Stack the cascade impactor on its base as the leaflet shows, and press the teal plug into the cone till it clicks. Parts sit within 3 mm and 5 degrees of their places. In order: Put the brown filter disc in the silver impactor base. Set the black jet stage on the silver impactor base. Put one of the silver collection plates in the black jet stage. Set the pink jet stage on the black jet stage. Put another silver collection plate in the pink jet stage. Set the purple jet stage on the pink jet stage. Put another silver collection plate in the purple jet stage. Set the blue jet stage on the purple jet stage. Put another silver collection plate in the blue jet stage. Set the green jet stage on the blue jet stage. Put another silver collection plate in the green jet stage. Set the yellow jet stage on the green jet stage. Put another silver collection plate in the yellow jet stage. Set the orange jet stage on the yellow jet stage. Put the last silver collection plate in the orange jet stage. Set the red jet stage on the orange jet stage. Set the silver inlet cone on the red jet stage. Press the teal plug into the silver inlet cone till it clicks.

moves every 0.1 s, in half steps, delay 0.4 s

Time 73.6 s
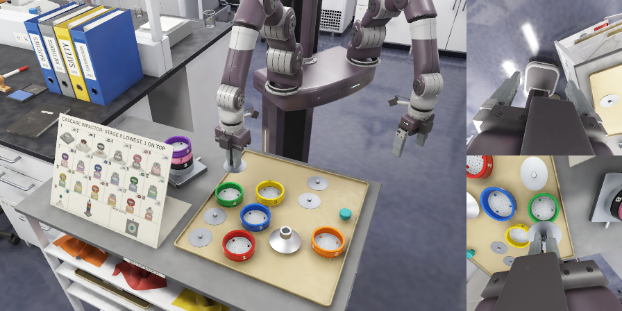C538 R492686476501600500420501560012e515575513 L636696495500600501412500452094e631587542

R412482559501524502500
R412484559501524502500
R415488556501524502500
R422494552501524502500
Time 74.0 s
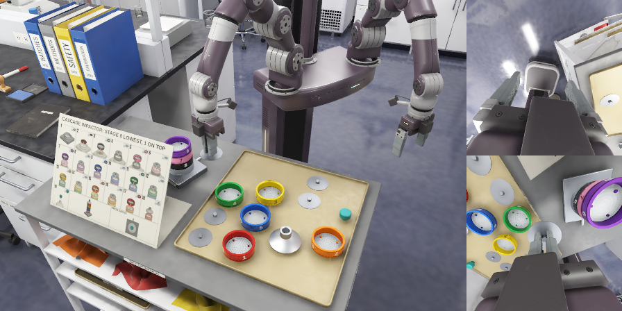C538 R474683487501600500432501573012e507575520 L636696495500600501412500452094e631587541

R442508539501516502500
R466516524501510502500
R486512511
hold
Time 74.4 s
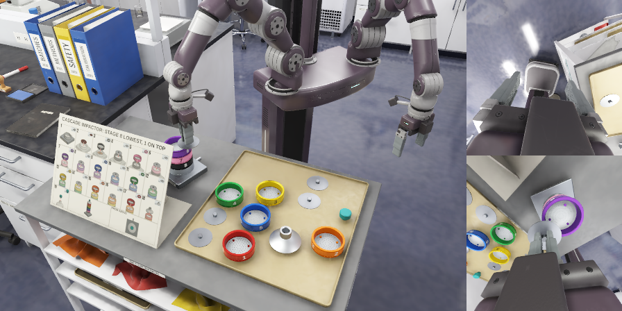C538 R455680499501600500446501584012e498576527 L636696495500600501412500452094e631587541

hold
hold
hold
R500514500
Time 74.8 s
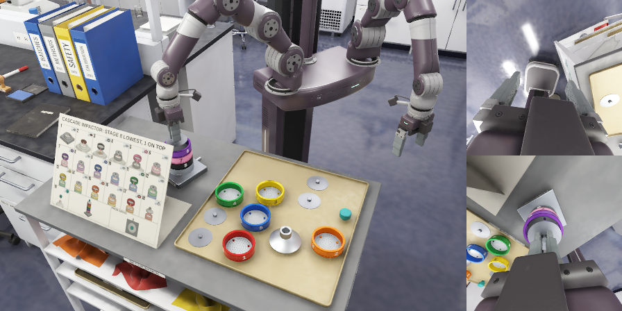C538 R447682505501600501454500589012e493580529 L636696495500600500412500452094e631587541

R502530499
R502534499
R501530502
R501516502
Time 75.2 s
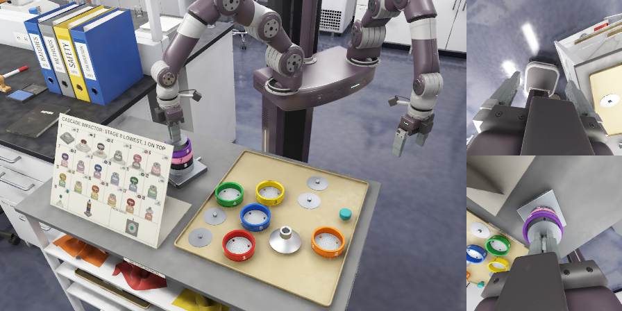C538 R447683505500600501454500589012e493580529 L636696495500600500412500452094e631587541

R502504503498500501514
hold
R501500502500500500500
hold
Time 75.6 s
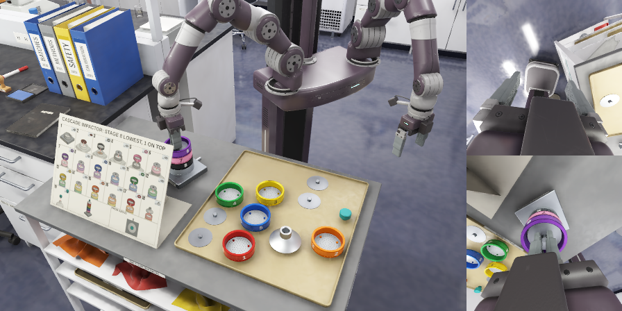C538 R447690504501600501454500589012e490583527 L636696495500600501412500452094e631587541

hold
hold
R501474502
R504450500
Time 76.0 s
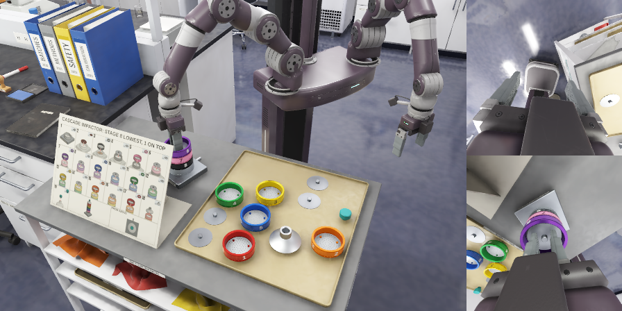C538 R447690504500600500454500589026e490584527 L636696495500600500412500452094e631587541

R520436483498494501500
R540438463498488504540
R561466443496482505540
R572500431493478504540
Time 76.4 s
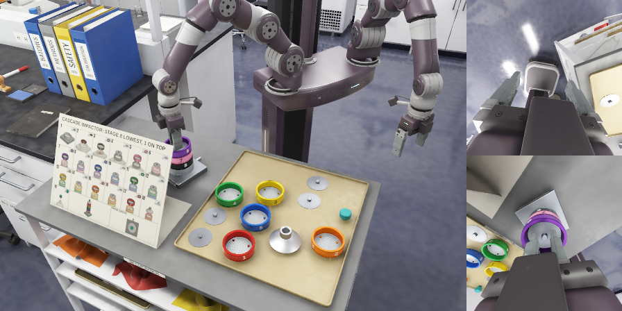C538 R447687504500600500454500589026e490583527 L636696495500600501412500452094e631587541

R575522428493478504528
R575530428493478504500
R576532430492478505500
R576532430492478505500
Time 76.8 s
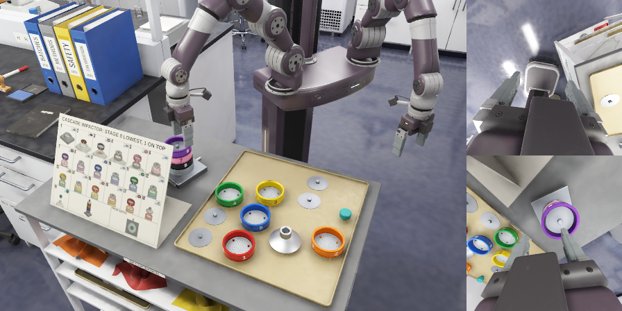C538 R457678495497600498445500583079e500576527 L636696496500600500412500452094e631587541

R578532429492478505500
R578532429490478504500
R576534430490476504500
R575534428492476505500
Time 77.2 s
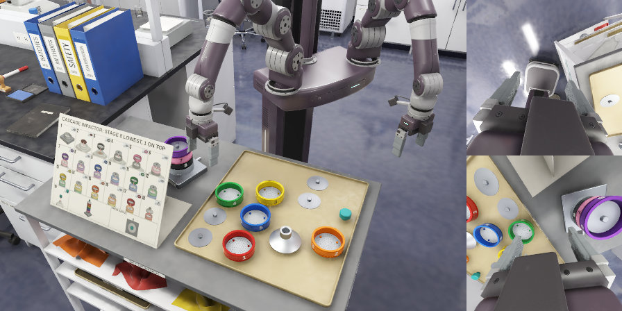C538 R472685479493600493432501574094e507576519 L636696495500600501412500452094e631587541

R577532427493478504500
R578532429492478503500
R573536432490478504500
R567540438492480505500
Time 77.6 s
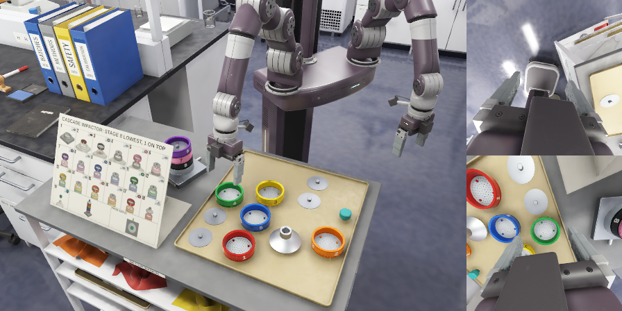C538 R488692464491599487421501561094e513580509 L636696495500600500412500452094e631587541

R549540457494486502500
R529534479496492500500
R512520492
hold
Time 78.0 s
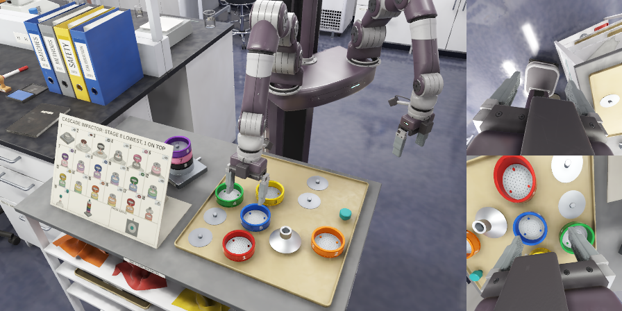C538 R504700448490598481412500548094e521586499 L636696495500600500412500452094e631587542

hold
hold
hold
R500514500
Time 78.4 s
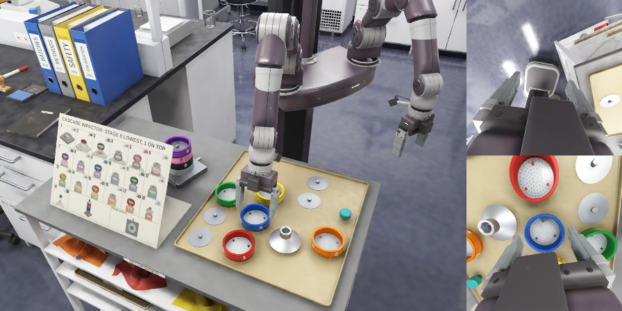C538 R509706443489597479410500544094e525592493 L636696495500600501412500452094e631587542

R502530499
R501534502
R501528502
R501516502
hold
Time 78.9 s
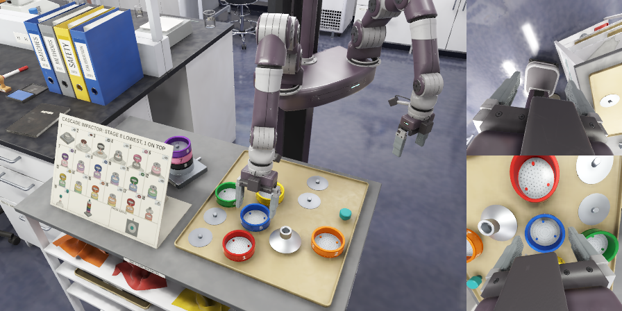C538 R509707443490597479410500544094e525593492 L636696495500600500412500452094e631587542

hold
hold
R499498503500500500487
hold
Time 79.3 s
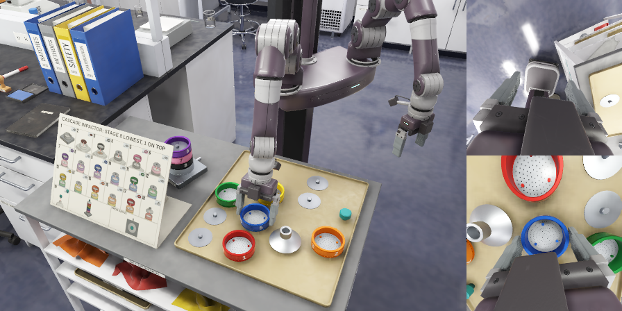C538 R509713443490597479410500544094e524598490 L636696495500600501412500452094e631587542

hold
hold
R501494502
R501480502
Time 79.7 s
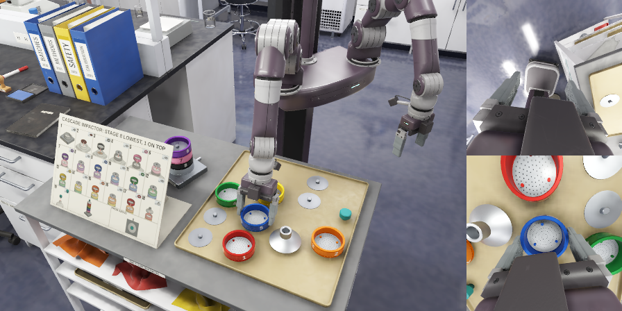C538 R509713443490597479410500544089e524598490 L636696495500600501412500452094e631587542

R501460502
R499440503
R499430503
R501450502
R500478500
R500494500
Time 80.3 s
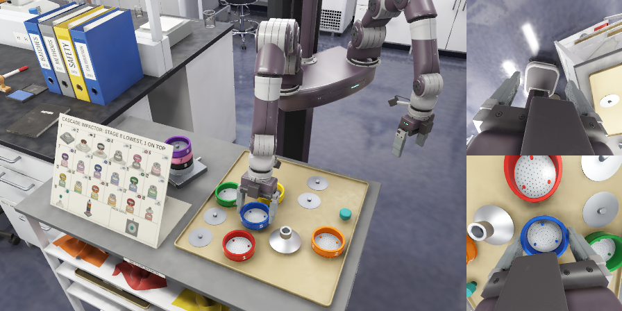C538 R509710443490597479410500544090e524595491 L636696495500600501412500452094e631587542

hold
R500490504
R495472510498502501500
R484454520500504500500
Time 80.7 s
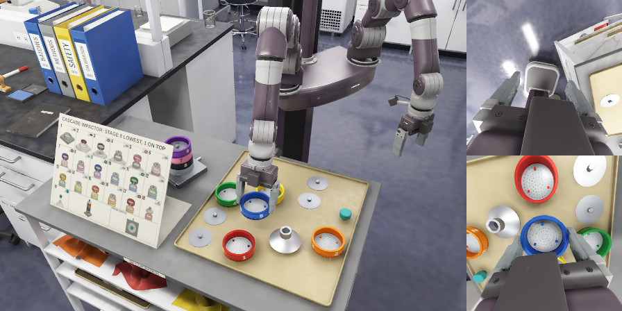C538 R509701443490597479410500544090e525589495 L636696495500600501412500452094e631587542

R462446541500510500500
R439450560500518500500
R427458572500522500500
R425466579501524502500
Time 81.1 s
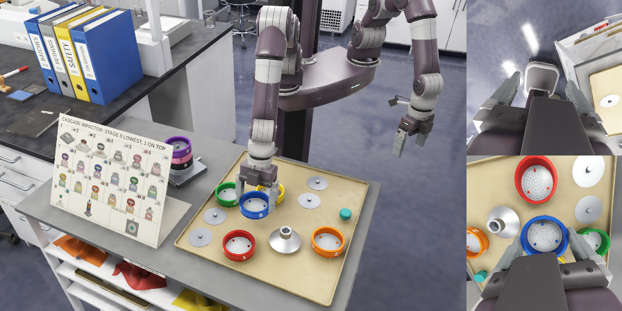C538 R508699443490597479410500544090e525588496 L636696495500600501412500452094e631587542

R423470580501524502500
R423472580501524502500
R423470580500524500500
R423470580501522502500
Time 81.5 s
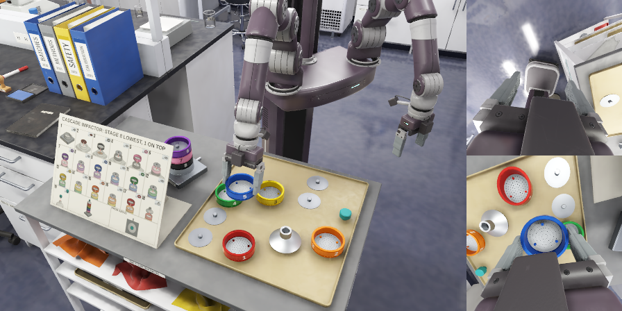C538 R499690452488597479415501552090e521579506 L636696495500600501412500452094e631587542

R421470581501522502500
R421470581501524502500
R423470580501524502500
R423472580501524502500
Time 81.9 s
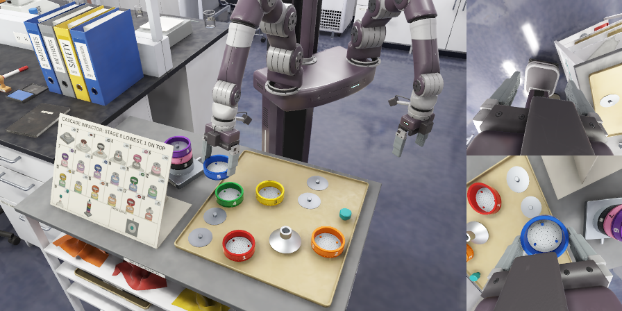C538 R480684471484597482426501567090e514574517 L636696495500600501412500452094e631587542

R422476578501524502500
R427482575501522502500
R447498558501516502500
R469510536500510500500
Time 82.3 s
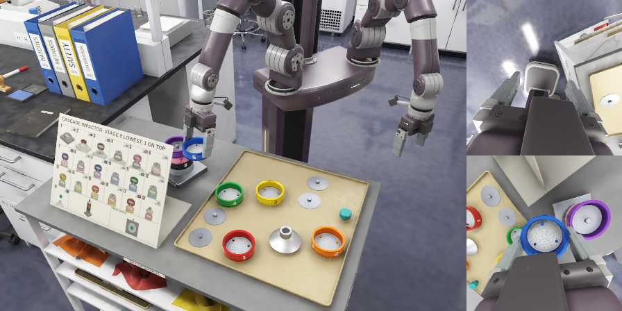C538 R466679486482597485437500577090e509571527 L636696495500600501412500452094e631587541

R486510516
R496500505501502502500
hold
hold
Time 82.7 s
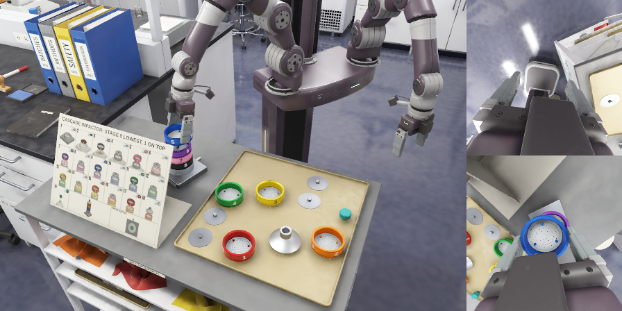C538 R449676502479597488451500587090e504572533 L636696495500600500412500452094e631587541

R502496503
hold
hold
hold
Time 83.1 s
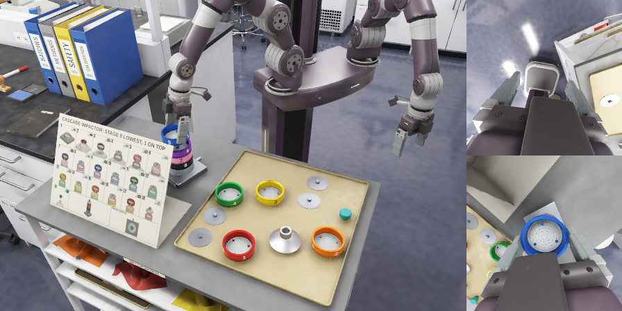C538 R447678504479597489453499588090e502573533 L636696495500600501412500452094e631587541

R500512504
R500526507
R500528507
R500518504
R502508503
R502504503500500500514
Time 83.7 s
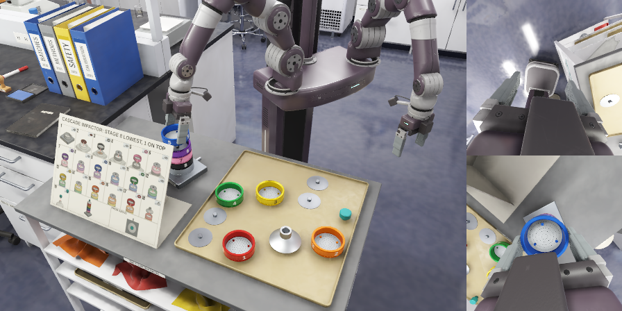C538 R447679504479597489453499588090e501573533 L636696495500600500412500452094e631587541

hold
R501500502500500500500
R501498502
hold
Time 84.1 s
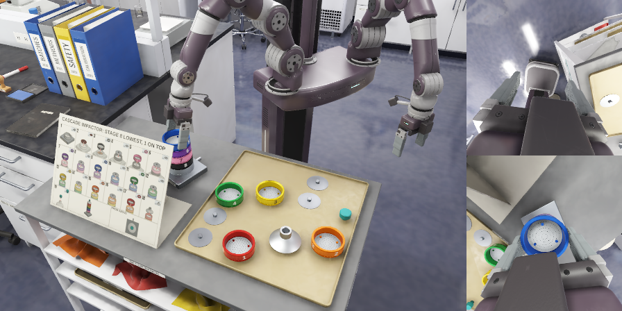C538 R447684505479597489453499588090e499576532 L636696495500600500412500452094e631587541

hold
R501476502
R501450502
R507424500500498500500
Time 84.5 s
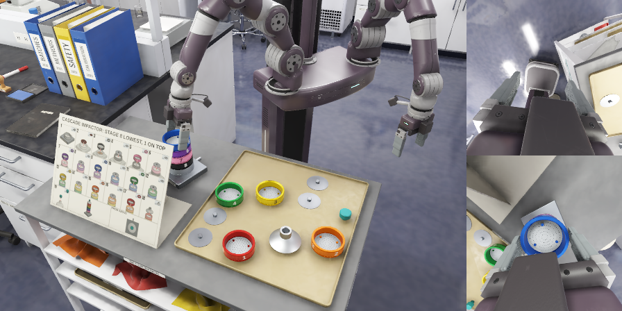C538 R447685505479597489453500588094e499576532 L636696495500600501412500452094e631587541

R516412495502496499460
R546432483503488498460
R578462470505478497460
R595492463507474496476
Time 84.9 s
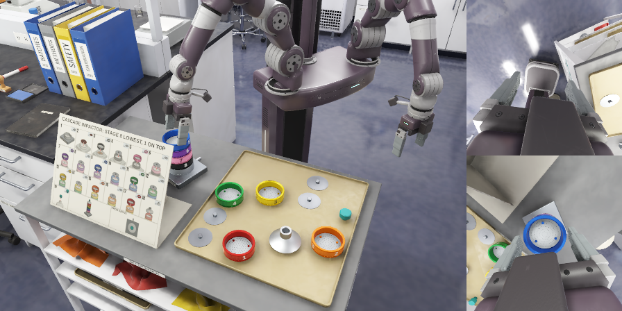C538 R447678505479597489452500588094e501573533 L636696495500600501412500452094e631587541

R598510461506472494500
R600522463506472494500
R598528464504472495500
R598530464504472495500
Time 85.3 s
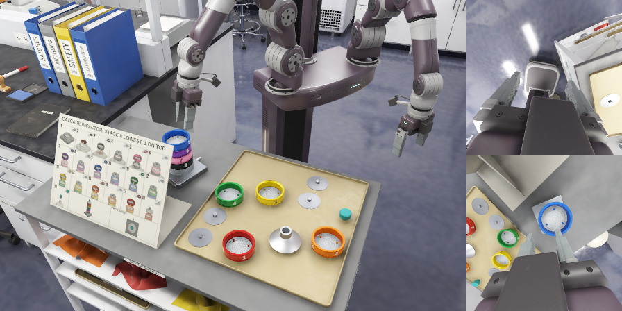C538 R459666500481598489443498582031e513567536 L636696495500600500412500452094e631587541

R600528463505472492500
R600528463505472492500
R599530466506472494500e520504464
R599530466504474495500e521506458
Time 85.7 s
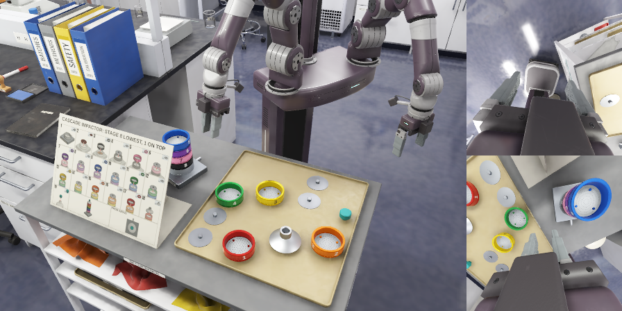C538 R479671491485598490428496569030e520565533 L636696495500600501412500452094e631587541

R598530464503474493500
R598530464505472492500
R598528464504472495500
R599528466504472495500
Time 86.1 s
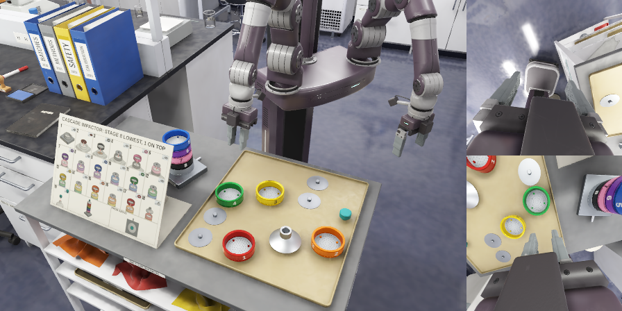C538 R500677483490599493415495553030e525566527 L636696495500600501412500452094e631587541

R597528467504472495500
R596530465505474492500
R595534466505474492500
R588540468504474495500
